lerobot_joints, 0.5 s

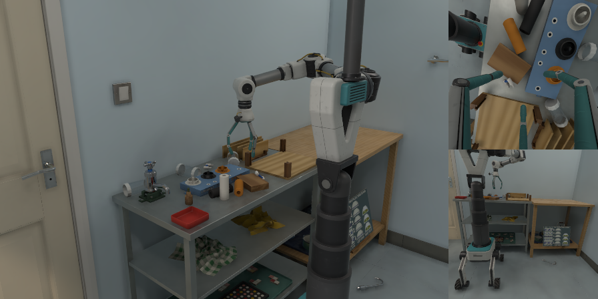R joints 99 36 -107 96 -85 78 -108, 506 -93 958, 0 0 -100, 97 -23 0, 103, tips 0 -59 200, 51 29 200, -49 29 199. Torso joints 400. Base. Camera -604 1181 1506, 67 -68 -30, -72 -69 -1
{"j1.pos": 99.3, "j2.pos": 36.0, "j3.pos": -107.2, "j4.pos": 96.4, "j5.pos": -84.8, "j6.pos": 77.5, "j7.pos": -108.1, "grip.pos": 59, "thumb_x.pos": 0.0, "thumb_y.pos": -58.8, "thumb_z.pos": 199.7, "index_x.pos": 50.5, "index_y.pos": 29.4, "index_z.pos": 199.7, "middle_x.pos": -49.0, "middle_y.pos": 28.5, "middle_z.pos": 199.4, "t1.pos": 399.7, "forward.pos": 0.0, "left.pos": 0.0, "turn_left.pos": 0.0}

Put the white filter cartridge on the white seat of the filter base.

{"j1.pos": 98.0, "j2.pos": 35.7, "j3.pos": -107.5, "j4.pos": 96.0, "j5.pos": -85.7, "j6.pos": 76.3, "j7.pos": -107.9, "grip.pos": 60, "thumb_x.pos": 0.0, "thumb_y.pos": -59.0, "thumb_z.pos": 199.7, "index_x.pos": 51.0, "index_y.pos": 29.4, "index_z.pos": 199.8, "middle_x.pos": -50.2, "middle_y.pos": 29.0, "middle_z.pos": 199.4, "t1.pos": 399.8, "forward.pos": 0.0, "left.pos": 0.0, "turn_left.pos": 0.0}
